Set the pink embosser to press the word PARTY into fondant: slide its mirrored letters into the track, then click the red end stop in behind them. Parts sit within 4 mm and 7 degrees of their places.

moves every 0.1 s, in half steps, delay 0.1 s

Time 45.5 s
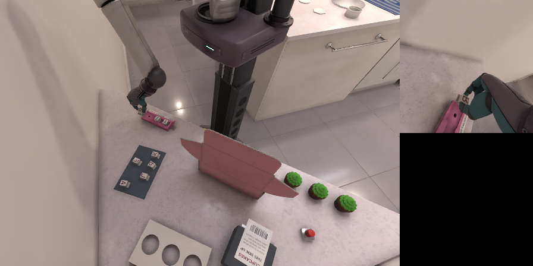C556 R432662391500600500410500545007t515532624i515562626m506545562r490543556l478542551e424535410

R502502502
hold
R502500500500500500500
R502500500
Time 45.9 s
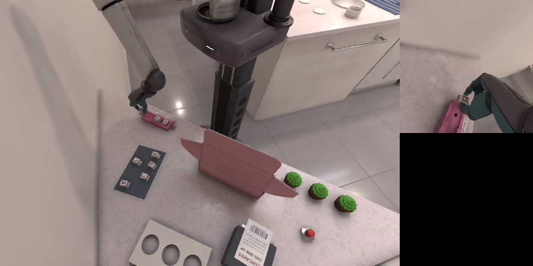C556 R432662391500600500412500547007t514532624i516562625m506545562r490543556l478542551e424536410

R504506503
R504514503
R504516503
R504516503
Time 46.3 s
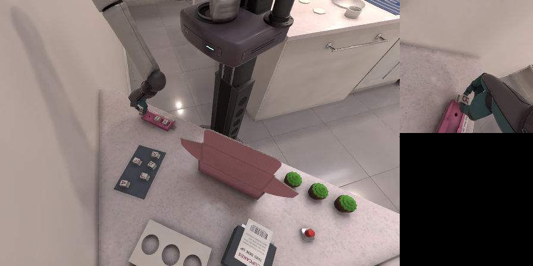C556 R432664391500600500412500547007t514532624i516562625m506545562r490543556l478542551e424538410

R506512503
R510508502
R515504497
R522500490
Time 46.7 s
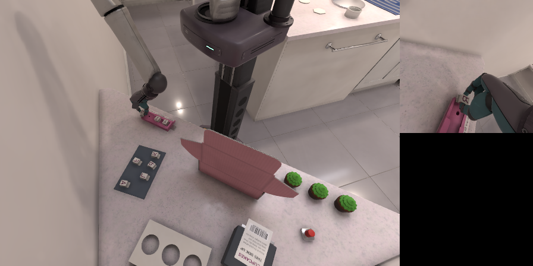C556 R434666391500600500412500547007t514532624i516562625m506545562r490543556l478542551e424540409

R534500482
R543498478
R552500473
R552500475t502509498
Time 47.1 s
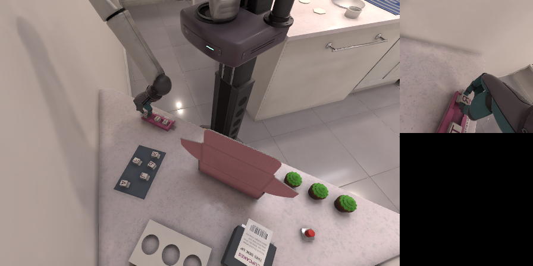C556 R439666388500600500412500547007t514532624i516562625m506545562r490543556l478542551e424543405

R541500479
R527500487e502518490
R513498494
hold
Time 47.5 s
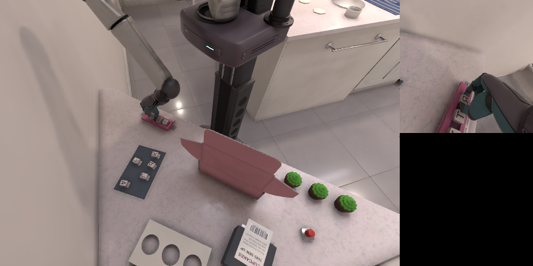C556 R446666385500600500412500547007t515532624i516562625m506545562r490543556l478542551e425547402

hold
hold
Rt500504499i500495499
Rt500499500i500499500
Rt500498500i500502500
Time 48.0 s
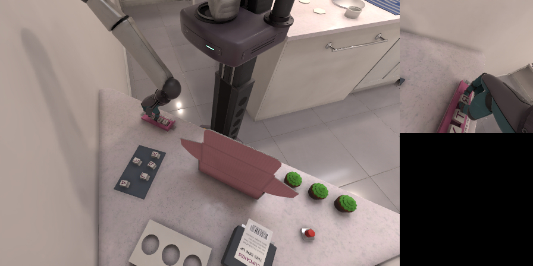C556 R446666385500600500412500547008t515531624i516563626m506545562r490543556l478542551e425547402

Rt500496500i500504500
Rt500496500i500505500
Ri500503500m500500501
Ri500502500m500499505r500500503l500499501
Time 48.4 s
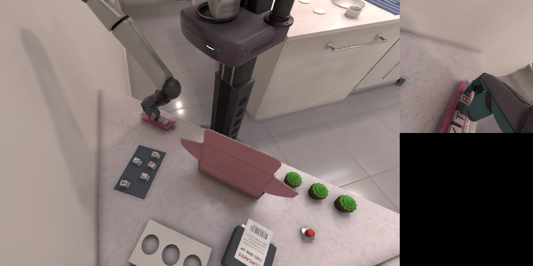C556 R446666385500600500412500547014t515527624i516567626m506545562r490543556l478542551e425547402

Rt500499500m500498507r500498506l500498505
R502492500500498500500t500499500m500498508r500496505l500499504
R502476498500494500500i499500500m500500503r500498505l501499506
R500464492500484500500m500500502r500501503
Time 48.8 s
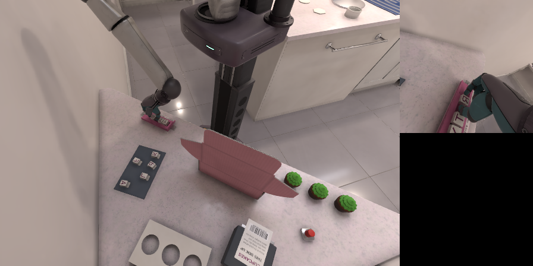C556 R446665385500600500411500546014t515526624i516568626m506543570r490540561l478540555e424545402

R496458479502472500500m500500502r500501503l501499504
R490460466502460500500m500500502r500500502l500500502
R488464455502456500500m500500502
R488466447502454500500m500501502r500499501l500500501
